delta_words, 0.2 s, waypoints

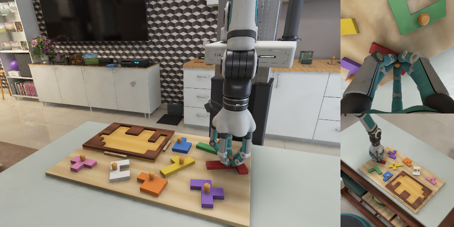R 153 337 479, 0 100 0, 91 0 -41, 15, tips 0 -15 146, 15 -5 146, 9 12 147, -10 12 147, -15 -5 146. Camera 376, -1 38 92, 100 3 0

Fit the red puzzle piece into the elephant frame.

R up 1 away 1 close 15t500504500i495501500m497496500r503496500l504501500
